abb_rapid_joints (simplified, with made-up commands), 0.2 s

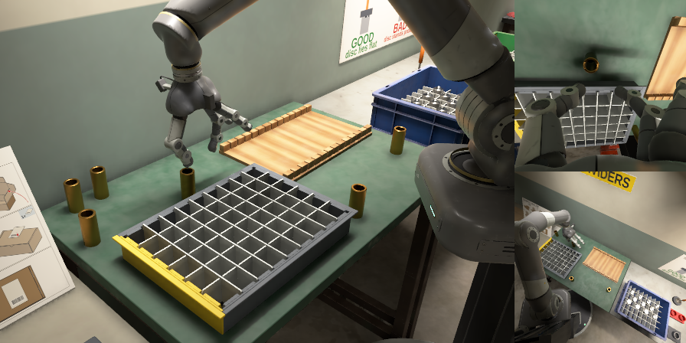R joints -3 36 -20 91 -12 70 91, 620 -136 984, -9 -7 -99, -61 -79 11, 51, tips 0 -38 176, 30 125 157, 0 36 178, -30 124 157. Torso joints 768. Base. Camera 433 822 1501, 5 -86 -51, -100 -7 2
MoveAbsJ [-2.9,35.7,-19.8,90.7,-11.7,69.8,90.8], v10, fine, tool0;
g_MoveTo 51.3;
Set_thumb [0.0,-38.5,176.0];
Set_index [30.3,124.6,156.9];
Set_middle [0.0,36.2,177.7];
Set_ring [-30.3,124.4,156.8];
Set_torso [768.4];
Set_base [0.0,0.0,0.0];

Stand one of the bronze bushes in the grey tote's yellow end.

MoveAbsJ [-1.3,38.7,-18.4,85.8,-12.0,70.1,91.3], v200, fine, tool0;
g_MoveTo 51.5;
Set_thumb [0.0,-38.6,175.9];
Set_index [30.3,124.5,157.0];
Set_middle [0.0,35.5,177.6];
Set_torso [767.1];
Set_base [0.1,0.0,0.0];
